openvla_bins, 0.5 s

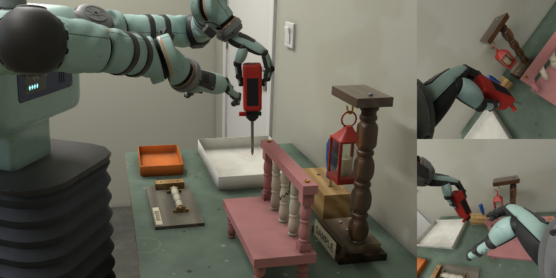R 6 -88 1140, -4 32 95, 100 9 1, 81, tips 13 -9 104, 18 88 105, 3 88 105. L 103 -133 1266, 3 95 31, -100 2 3, 36, tips 13 -12 104, 17 -61 105, 3 -61 105. Base. Camera 1415, 0 -96 -30

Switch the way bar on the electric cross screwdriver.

159 143 172 183 141 114 255 128 128 128 128 128 128 128 128 128 95 121 98 124 130 133 68 128 128 128 128 128 128 128 128 128 128 128 128
